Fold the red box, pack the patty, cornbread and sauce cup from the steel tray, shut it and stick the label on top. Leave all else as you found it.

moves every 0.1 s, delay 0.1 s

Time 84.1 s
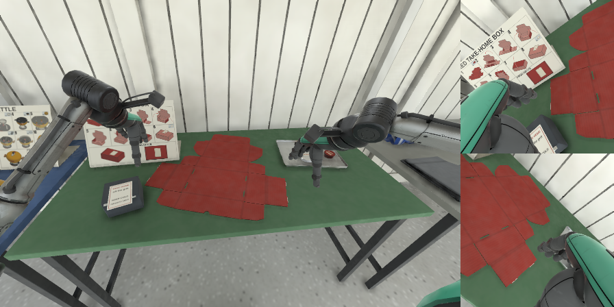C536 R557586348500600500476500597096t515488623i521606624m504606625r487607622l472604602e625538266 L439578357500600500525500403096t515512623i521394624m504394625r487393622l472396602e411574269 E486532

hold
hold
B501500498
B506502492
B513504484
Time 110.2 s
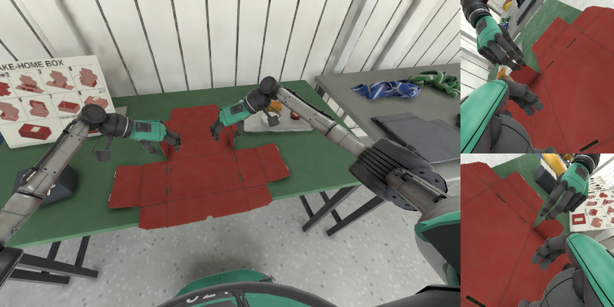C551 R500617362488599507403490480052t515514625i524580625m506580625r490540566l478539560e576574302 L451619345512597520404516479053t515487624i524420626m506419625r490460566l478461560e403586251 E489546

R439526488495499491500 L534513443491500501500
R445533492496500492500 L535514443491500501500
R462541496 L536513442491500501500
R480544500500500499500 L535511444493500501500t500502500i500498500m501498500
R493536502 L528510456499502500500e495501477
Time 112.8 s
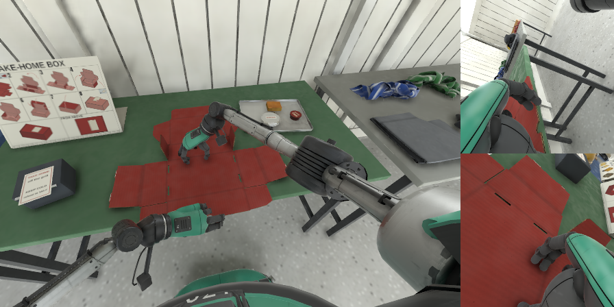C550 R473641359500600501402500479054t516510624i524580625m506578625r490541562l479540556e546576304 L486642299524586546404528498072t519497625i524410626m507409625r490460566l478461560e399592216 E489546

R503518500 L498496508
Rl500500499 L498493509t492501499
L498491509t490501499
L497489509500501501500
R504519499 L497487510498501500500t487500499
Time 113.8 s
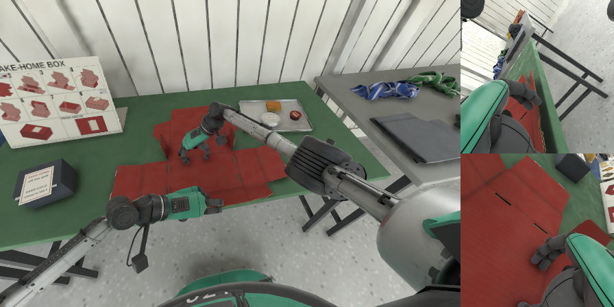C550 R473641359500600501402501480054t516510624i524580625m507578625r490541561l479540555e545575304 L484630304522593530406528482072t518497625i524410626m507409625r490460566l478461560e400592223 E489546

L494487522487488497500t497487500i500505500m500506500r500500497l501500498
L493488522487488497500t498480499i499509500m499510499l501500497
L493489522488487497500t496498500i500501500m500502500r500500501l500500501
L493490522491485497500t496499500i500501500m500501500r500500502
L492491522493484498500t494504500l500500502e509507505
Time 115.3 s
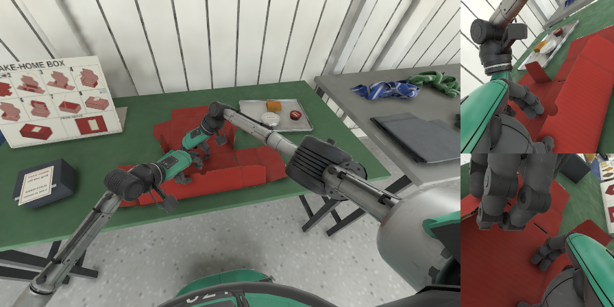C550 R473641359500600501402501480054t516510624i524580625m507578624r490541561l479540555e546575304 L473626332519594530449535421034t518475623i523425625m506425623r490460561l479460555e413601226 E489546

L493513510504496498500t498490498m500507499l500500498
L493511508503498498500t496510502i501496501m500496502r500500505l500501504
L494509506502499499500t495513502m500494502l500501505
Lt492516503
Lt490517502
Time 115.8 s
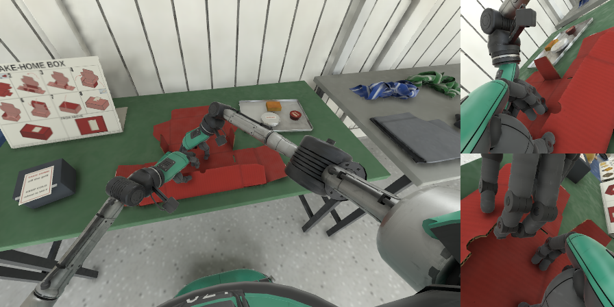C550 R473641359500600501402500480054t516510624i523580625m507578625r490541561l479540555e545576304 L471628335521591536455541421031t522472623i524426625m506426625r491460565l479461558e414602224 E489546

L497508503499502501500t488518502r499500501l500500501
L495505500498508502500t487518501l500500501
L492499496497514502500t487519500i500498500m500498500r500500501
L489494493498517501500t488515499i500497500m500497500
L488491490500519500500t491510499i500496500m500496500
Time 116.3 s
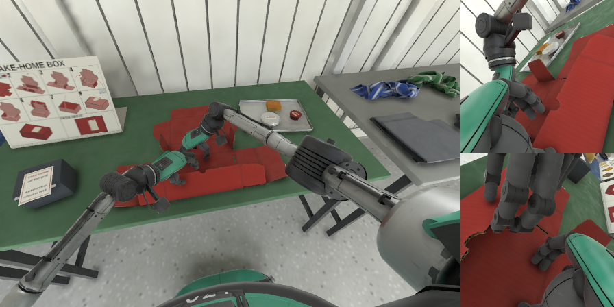C550 R473641359500600501402501480054t516510624i524580625m507578624r490541561l479540555e546575304 L469626332524593530442538428053t511493624i524424625m506424625r490460566l478461559e405596227 E489546

L487490486501519499500t495504499m500497500
L484489483501518497500t497500500
L481490481502516495500t499496500
L479492479504514494500t503501500i499498500m500498500
L478496478504512493500t505493500i499501500m500501499r500500499l501500499
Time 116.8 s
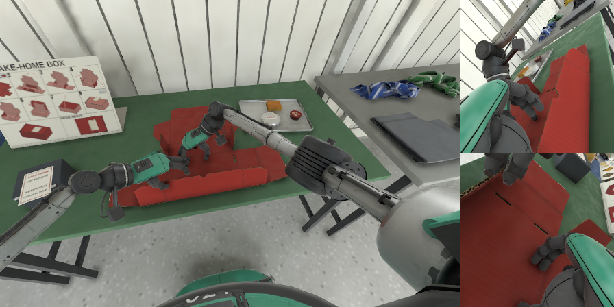C550 R473641359500600501402501479054t516510624i524580625m507578624r490541561l479540555e546575304 L461621322536590526426544449058t510494624i524421625m506421625r490460566l478461559e392585223 E489546

L478499478504509492500t504490500i499503500m500503499r500500498l501500498
L477503478505506491500t502491500i500501500m500501499l500500499
L477507478505503490500t501498500i500497500m500497500r500499500
L476510478505501490500t500503500i501494500m500494501r500500502l500500502
L478510480505500490500m500495501
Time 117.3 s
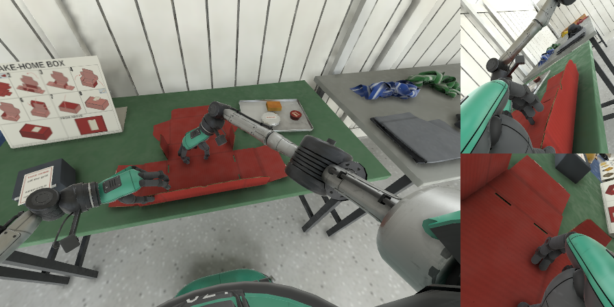C550 R473641359500600501402501479054t516510624i524580625m507578624r490541561l479540555e546575304 L450622310551581530430559460053t515487624i523420625m506419625r490460565l479461559e393584208 E489546

L486506488i500497500
L495503496501501497500
hold
hold
hold
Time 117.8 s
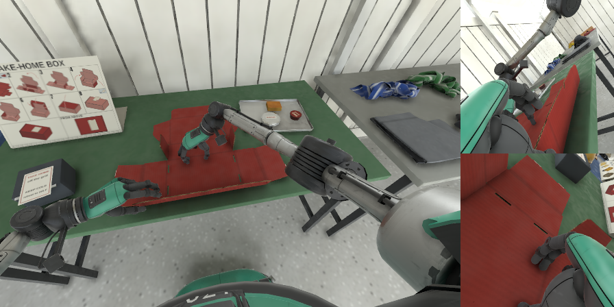C550 R473641359500600501402501479054t516510624i524580625m507578624r490541561l479540555e546575304 L447623306556576533434565462057t514489624i523417625m506417625r490460566l479461560e395585204 E489546

hold
L500501504
L500502505
hold
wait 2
L494501514
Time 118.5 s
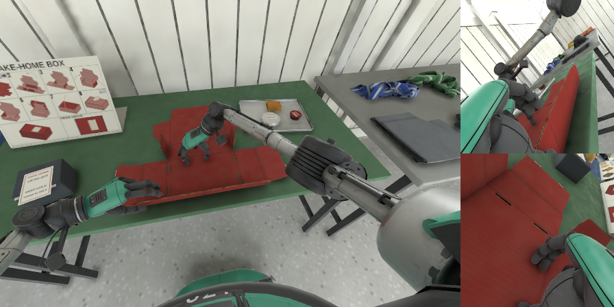C550 R473641359500600501402501479054t516510624i524580625m507578624r490541561l479540555e546575304 L447623307556576533434565462057t514489624i523417625m506417625r490460566l479461560e395586204 E489546

L489501526
L488501533
L492501533499501500500
L499501534t499501500
L505501534
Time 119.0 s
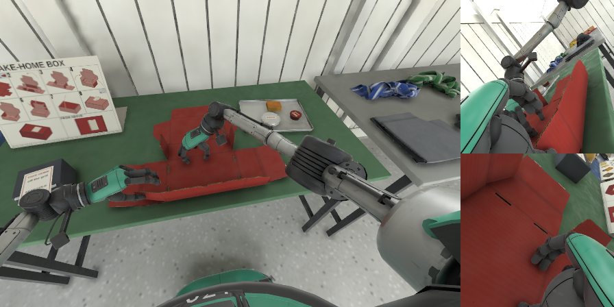C550 R473641359500600501402501479054t516510624i524580625m507578624r490541561l479540555e546575304 L443623317556576532434565462057t516489624i523417625m506417625r490460566l479461560e397589215 E489546

L512502531498502500500
L518503527496504498500
L523505522494509497500t498499500
L527507517492512496500
L528508511492514496500t499498500
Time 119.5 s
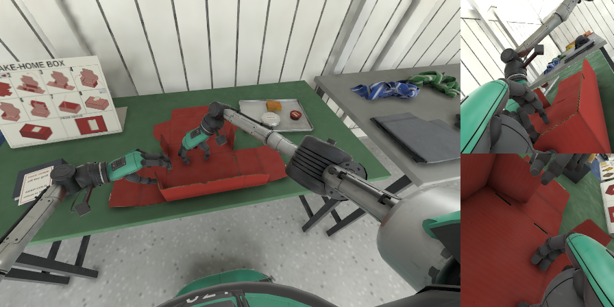C550 R473641359500600501402501480054t516510624i524580625m507578624r490541561l479540555e546575304 L452624331561576521432564465059t515491624i523417625m506417625r490460566l479461560e403593237 E489546

L529509504492515496500
L529510498492514497500
L527510494492511497500
L523508490494507498500e506501506
L519506488496504498500
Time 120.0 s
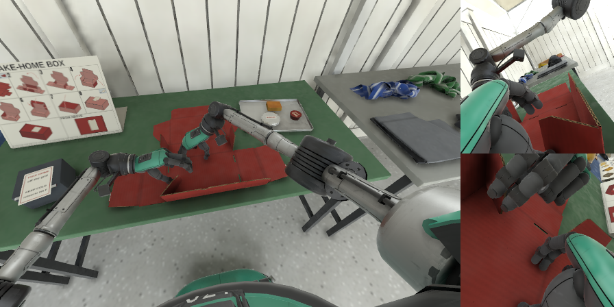C550 R473641359500600501402501479054t516510624i524580625m507578624r490541561l479540555e546575304 L467628329568573496429564472058t514490624i523417625m506417625r490460566l479461560e411594248 E489546

L514504488497503499500t501499500
L511504490498501500500
L511502500499499507500
R505516499 L513500510499497513500t502499500
R508505500499500501500t499505501i500499501m499502501r500500501l500500501 L512500516500496517500
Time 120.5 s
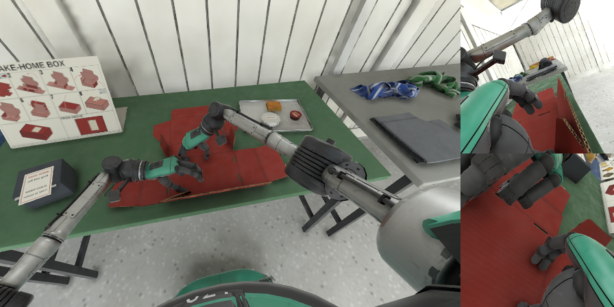C550 R473641359500600501402501479054t516510624i524580625m507578624r490541561l479540555e546576304 L474630325564577492425559471057t514489624i523417625m506417625r490460566l479461560e410594246 E489546

R514490500499501502500t499503501i500501501m499503501r500500502l500500502 L508501518501497517500
R524470501499502504500t500498500i500501500m500504500e542501502 L501502519502499517500
R534452501499503507500i500502500m500503500r500500502l500500502 L495503520503502518500t500498500i500503500m500503500
R545453494498504509500t500497500i500502500m500503500r500500502l500500502 L491505520504503518500t500495500r500500499l500500499
R552462486498505511500m500501500 L490506521504504518500t500490499i500505500m500505499r500500497l500500497
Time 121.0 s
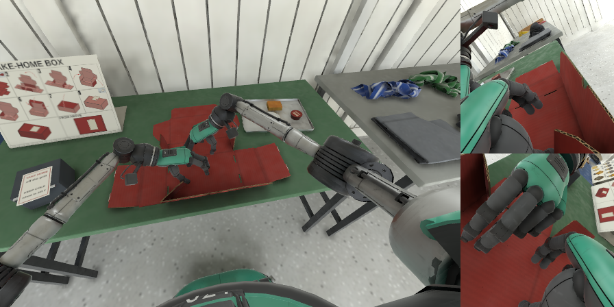C551 R484627358494600500402494483055t515512624i524582625m506582625r490541563l478540557e568576302 L474631334537593495410534471055t515488624i523418625m506418625r490460566l479461560e409588255 E489546

R557471480498506513500r500500502 L490507522503504518500t500501500i501500500m499500500r499500500l500499500
R560476477498506514500i500501500l500500501 L490507522503504518500t500503500i501500500m500499500r500500501l500500501
R560480474497506514500e565497459 L491507520503503518500i500499500
R558482471497506515500 L492507518503503516500
R548487467498506516500l501499501 L494508515503502510500
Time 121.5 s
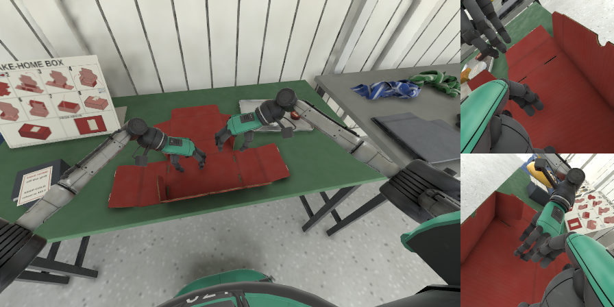C551 R512613346471596500405471494058t515510625i524583626m506583625r490541566l478540559e602577283 L468635345506600498403506478052t515487624i524420625m506419625r490460566l478461560e414581267 E489546

R537493463499507517500 L495510512
R523500460499507518500 L497512509
R514505459499507517500 L498512508500500500500
R509514464500507516500e516497457 L498512508
R506521471500506514500 L498513508
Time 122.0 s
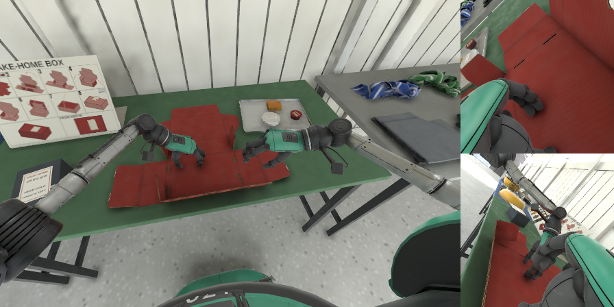C551 R525611327444583505417444505058t515510625i524583626m506583625r490541566l479539560e619572257 L466640351500600500402500480053t517488624i524420625m507419625r490460566l478461560e419580271 E489546

R503530485 L497514505t496499500
R500532498499501503500 L497514503t494498500
R499523505 Lt493497500
Lt492497500i499499500
Lt491497500m499500501
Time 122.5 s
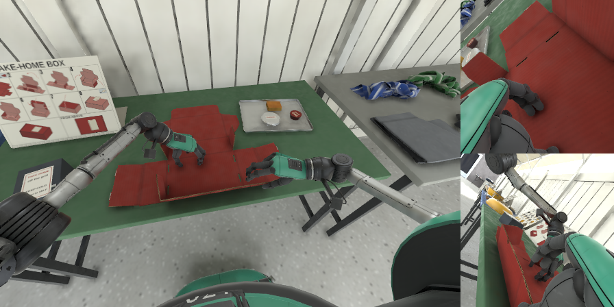C550 R526623322436577507424436508058t515510625i524583626m506583625r490541566l479539560e616579252 L466640353500600500402500480053t519488624i525420625m507420625r490460566l478461560e420580273 E489546

Lt491496500
Lt490496500
Lt489495500
R499501504
R499502505 Lt488495500i499499501
R499502506 Lt488495500
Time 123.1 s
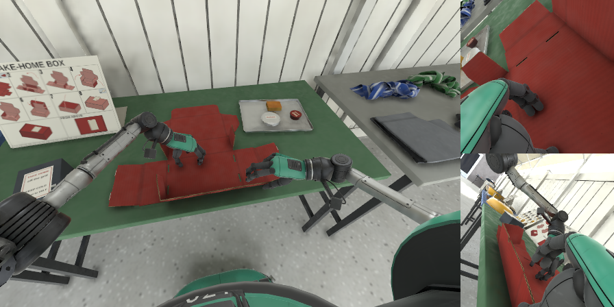C550 R526623323436577507424436508058t515510625i524583626m506583625r490541566l479539560e615579253 L466640353500600500402500480053t518488625i524420625m506420625r490460566l478461560e420580273 E489546

Lt488495500i499498501m500500502
Lt488495499
Lt488495499
Lt489495498
R500501513 Lm499499501
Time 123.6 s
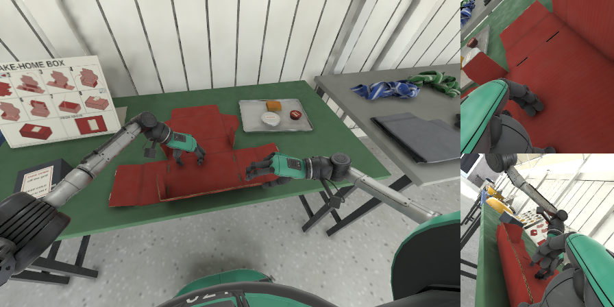C550 R526623323436577507424436508058t515510625i524583626m506583625r490541566l479539560e615579253 L466640353500600500402500480051t514487625i523420626m507420626r490460566l478461560e420580273 E489546

R500501525 Li500499499
R497501533 Lt497498499
R494501534t499500500e485509523 Lt498498500
R488501532e484508524 Lt500499500m499499501
R483501530e482509523 Lt501499500i501500500
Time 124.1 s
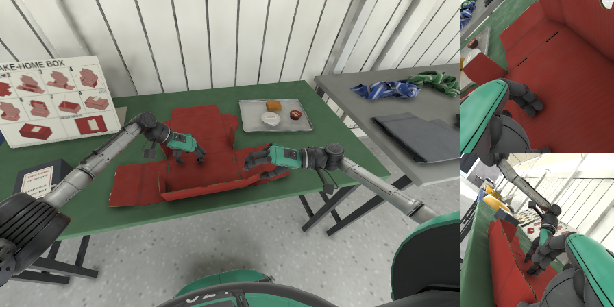C550 R525623335436577507424436508058t516510625i524583626m506583625r490541566l479539560e608584263 L466640354500600501402501480050t509485624i523419625m506420625r490460566l478461560e420580273 E489546

R477502524498499500500t498500500e480510523 Lt502500501m499498501
R473502519496496500500 Lt503500501i501501501
R470504512494492500500t497500499 Lt504500501
R469506506492488501500 Lt505501501
R469508499491486501500 Lt505501501
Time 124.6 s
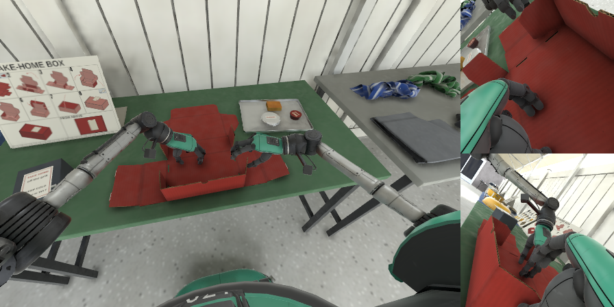C551 R512624344436577496423436506059t514509624i524583626m506583625r490541566l479539560e595589276 L466640354500600501402501480050t510485624i524419626m506420625r490460566l478461560e420580273 E489546

R471508493491486500500t500501500 Lt506501501i499501500m500498501
R474509487491487500500t500502500 Lt507502501
R477509484492488500500t501502501 Lt507502501
R481508481494491500500 Lt508502501
R486507480495495499500 Lt509503501i498501500m500497501
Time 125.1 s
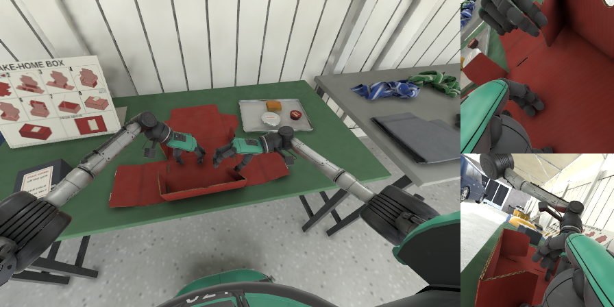C551 R499628337439573470424436498058t513510624i524583626m506583625r490541566l479539560e583591284 L466640354500600501402500480050t511485624i524419626m506420625r490460566l478461560e420580273 E489546

R491505482497497499500t502501500
R494503485e506501495 Lt510503500
R491501493501501495500 Lm500497500
R485499501504503488500 L497513496t511505500m500496500
R484493507507504485500t502500500 L496501496t509505501i499499500m500494501
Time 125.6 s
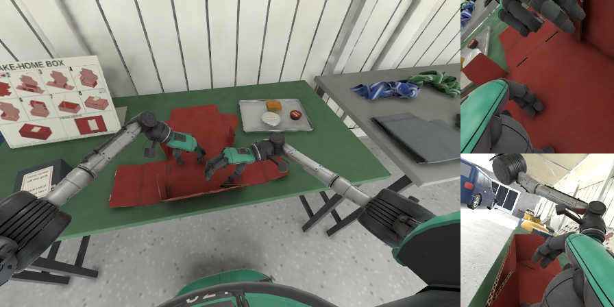C551 R494630329444576467420440497057t515511624i524583626m506583625r490541566l479539560e585591283 L466640354500600501402501481051t514486624i523420625m506420625r490460566l478461560e420580273 E489546

R489486510509504485500 L495484494499499499500t508503501i500501500m500497501
R503470514511502486500 L494460492500499497500t501500500e476492491
R518456516513500488500t500502500i500499500m500499500 L490442488501500495500t495499500i501500500m500500499e469488488
R536458516513500490500t499503500 L475446479503498493500t494494500i501502500m500503499r500500499l500500499
R549472515511501492500t500509500i500496500m500496500r500500498l500500498 L458463470505496492500t494498500i501500500m500504499r499500500l501500500
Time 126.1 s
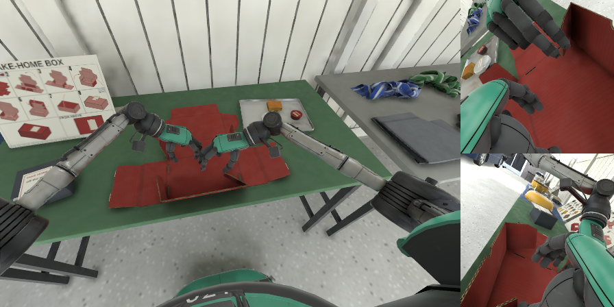C551 R496617336464592485408463491056t516512624i524583626m506583625r490541566l479539560e594579288 L463623349505600502402505480056t519489625i523420625m506416626r490460566l478461560e408577266 E489546

R558486513510502494500t500512499i499494499m500494499r500500497l501500497e536477487 L445478464506495492500t497496500i500502500m500503500
R561495511509502496500t500499500i500499500m500499500r500500501l500500501e536478481 L441487461506495493500t499501500i500499500
R563501510509503497500i500501500l500500501e534478478 L439493460506494493500
R562504510508504497500 L440497460507494491500t500501500
R556508508508505500500 L443507462510492488500e474480436
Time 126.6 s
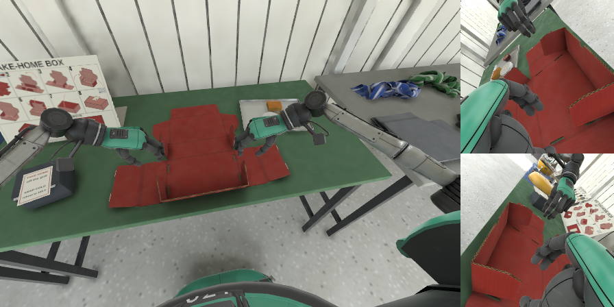C551 R527612343472596503404473490050t515515624i524580625m506580625r491540566l479539559e612568278 L435614331517597515406521472052t515487625i524420625m506419625r490460566l479461560e387573235 E489546

R547512505507506506500 L447518465514490486500e482481438
R540517502506507511500 L454524470515489486500
R536521501506508513500 L463524476513490488500
R532521502506508514500 L475518485509493492500
R528520502506507513500 L487510493505496496500
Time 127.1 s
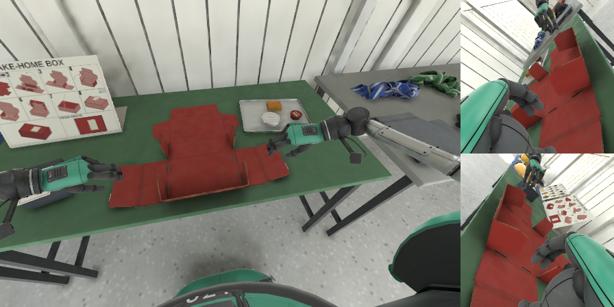C551 R549619345460590519408460497052t515513624i524581625m506581625r490541566l479539559e621564265 L412622317533585540419548466052t515487625i524420625m506419625r490460566l479461560e383570212 E489546

R519516501504506509500
R509508500502503504500
R502502500
hold
L500500500
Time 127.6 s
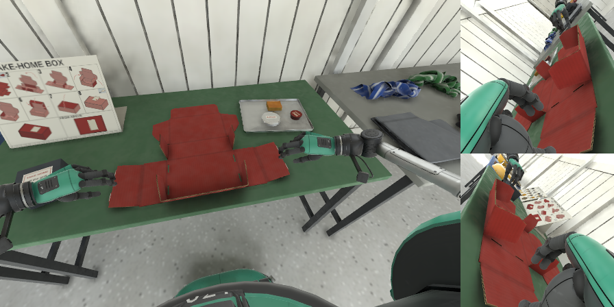C551 R556623346452584526413450501052t515513624i524581625m506581625r490541566l479539559e620567261 L411623316534583543421550465052t515487625i524420625m506419625r490460566l479461560e384571211 E489546

hold
R500500499
R500499498 L500499499
R500499497 L501499498
hold
L500500499
